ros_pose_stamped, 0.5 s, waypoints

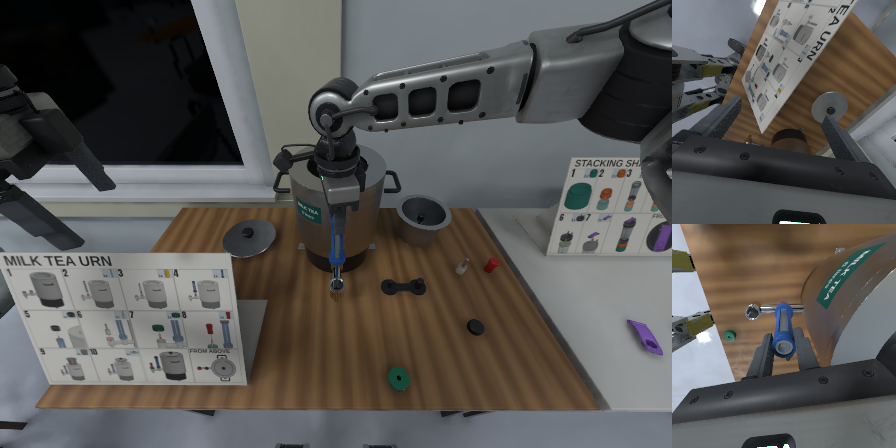R 436 1 273, 0 -1 -100, 98 20 0, 27. L 344 332 389, 0 0 -100, 94 35 0, 110. Base. Head 0 45. Camera 121 1 583, 71 0 -71, 1 -100 0
right_pose: {position: {x: 0.4364, y: 0.0008, z: 0.2735}, orientation: {x: 0.633, y: 0.775, z: -0.002, w: 0.003}}
right_gripper: {position: 0.0271}
left_pose: {position: {x: 0.3436, y: 0.3318, z: 0.3893}, orientation: {x: 0.571, y: 0.821, z: -0.002, w: 0.001}}
left_gripper: {position: 0.1100}
base: {forward: 0.0000, left: 0.0000, turn_left: 0.000}
head: {pan: 0.007, tilt: 0.786}

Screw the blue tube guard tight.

right_pose: {position: {x: 0.4355, y: -0.0003, z: 0.2733}, orientation: {x: 0.944, y: 0.329, z: -0.003, w: 0.001}}
right_gripper: {position: 0.0135}
left_pose: {position: {x: 0.3435, y: 0.3314, z: 0.3898}, orientation: {x: 0.571, y: 0.821, z: -0.002, w: 0.001}}
head: {pan: 0.006, tilt: 0.784}
